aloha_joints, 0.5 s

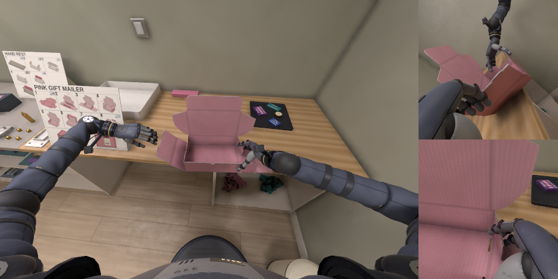R joints 40 61 -67 124 23 -44 98, 485 -137 852, 12 58 -81, 99 -16 3, 96, tips 16 -14 121, 24 108 123, 2 117 120, -12 106 121, -28 104 102. L joints 40 52 -37 71 127 -82 -98, 533 277 884, 15 -50 -86, 10 87 -49, 64, tips 15 -7 125, 21 -86 125, 4 -86 125, -13 -87 122, -27 -89 109. Torso joints 666. Base. Head 0 49. Camera 127 1 1375, 66 0 -75, 0 -100 0
[0.705, 0.902, -0.641, 1.240, 2.212, -1.429, -1.705, 0.67, 0.015, -0.007, 0.125, 0.021, -0.086, 0.125, 0.004, -0.086, 0.125, -0.013, -0.087, 0.122, -0.027, -0.089, 0.109, 0.700, 1.059, -1.172, 2.170, 0.394, -0.776, 1.715, 1.00, 0.016, -0.014, 0.121, 0.024, 0.108, 0.123, 0.002, 0.117, 0.120, -0.012, 0.106, 0.121, -0.028, 0.104, 0.102, 0.666, 0.000, 0.000, 0.000, -0.001, 0.849]

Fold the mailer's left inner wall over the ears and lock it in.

[0.699, 0.893, -0.646, 1.216, 2.212, -1.435, -1.725, 0.67, 0.015, -0.007, 0.125, 0.021, -0.086, 0.125, 0.004, -0.086, 0.125, -0.013, -0.087, 0.122, -0.027, -0.089, 0.109, 0.707, 1.053, -1.180, 2.151, 0.420, -0.771, 1.703, 1.00, 0.015, -0.014, 0.121, 0.021, 0.109, 0.122, 0.004, 0.111, 0.122, -0.012, 0.106, 0.121, -0.028, 0.105, 0.102, 0.665, 0.000, 0.000, 0.000, -0.002, 0.849]
